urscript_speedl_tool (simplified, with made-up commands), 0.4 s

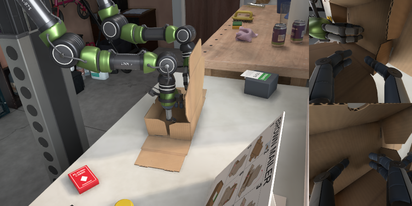R 42 568 932, 23 85 47, 37 -52 77, 47, tips 0 -36 147, 12 28 147, -12 28 147. L 110 511 1003, -7 62 -78, 27 76 58, 28, tips 0 17 142, 12 -28 146, -12 -28 146. Base. Camera 607, -4 49 87, 100 8 0

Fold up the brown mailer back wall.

right: speedl(in_tool([-0.059, -0.055, -0.199, 0.00, -0.24, 0.24]), a=5)
right: rq_move(154)
right: set_thumb([0.000, 0.059, 0.000])
right: set_index([0.000, 0.000, 0.000])
right: set_middle([0.000, 0.000, 0.000])
left: speedl(in_tool([-0.002, 0.001, 0.002, 0.00, 0.00, 0.00]), a=5)
left: rq_move(147)
left: set_thumb([0.000, 0.025, 0.002])
left: set_index([0.000, 0.000, 0.000])
left: set_middle([0.000, 0.000, 0.000])
set_base([0.000, 0.000, 0.000])
